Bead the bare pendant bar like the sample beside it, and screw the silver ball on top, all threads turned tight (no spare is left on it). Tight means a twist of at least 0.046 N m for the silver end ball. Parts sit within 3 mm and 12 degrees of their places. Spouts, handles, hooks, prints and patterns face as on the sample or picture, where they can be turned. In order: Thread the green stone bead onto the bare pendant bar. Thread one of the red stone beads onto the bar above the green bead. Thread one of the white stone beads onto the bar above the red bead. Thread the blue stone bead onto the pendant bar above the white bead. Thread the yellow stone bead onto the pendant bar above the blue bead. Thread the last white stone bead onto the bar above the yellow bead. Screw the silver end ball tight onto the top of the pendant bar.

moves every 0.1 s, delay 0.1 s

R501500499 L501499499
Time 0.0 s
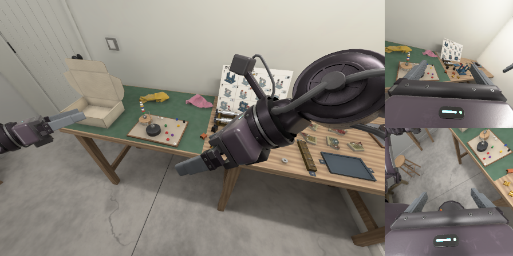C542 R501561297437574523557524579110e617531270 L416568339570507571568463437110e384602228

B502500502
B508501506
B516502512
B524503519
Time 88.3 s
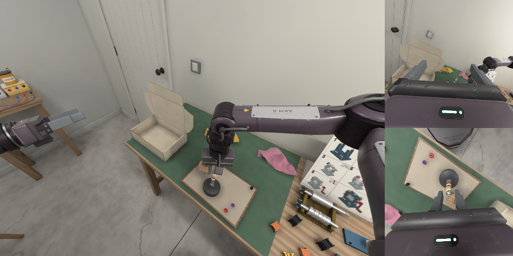C542 R522639331500600500400500506028e586547303 L416568339570507571568463437110e385602228

R502472495505496500500e505479494
R503476493508492501500e512486491
R504483492511489502500e517490489
R505486491512488502500
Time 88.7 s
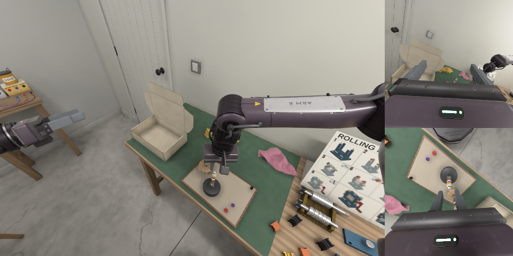C542 R523629329499600509400499498028e589539300 L416568339570507571568463437110e385602228

R504487492512488502500
R503489492510489502500
R503490493509491502500
R502492494507493501500
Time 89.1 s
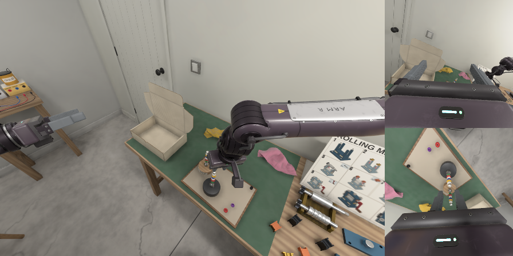C542 R524624326493596525402498480028e597536295 L416568339570507571568463437110e385602228

R502494495505495501500
R502496496504497501500
R502497497502498500500
R501499499501499500500
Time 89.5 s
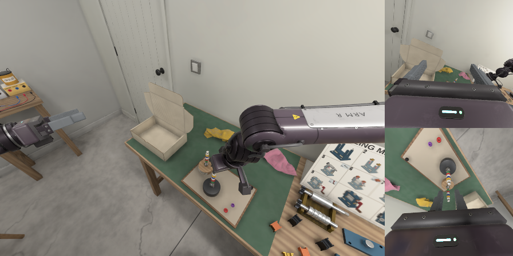C542 R524622324489594532404498473028e601536291 L416568339570507571568463437110e385602228

hold
hold
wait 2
R502499498
hold
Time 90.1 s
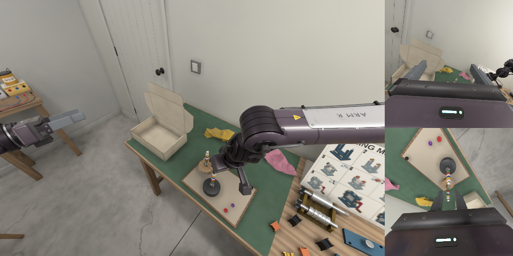C542 R524621325489594532404499472028e601536291 L416568339570507571568463437110e385602228

hold
R501500499
hold
hold
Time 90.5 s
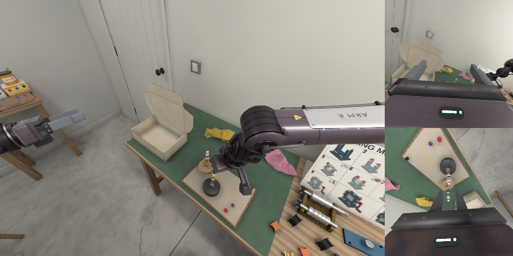C542 R524621324489594532404499472028e602536291 L416568339570507571568463437110e385602228

hold
hold
hold
hold
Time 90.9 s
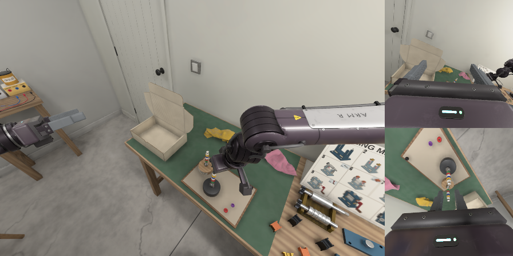C542 R524621324489594532404499472028e602536291 L416568339570507571568463437110e385602228

done
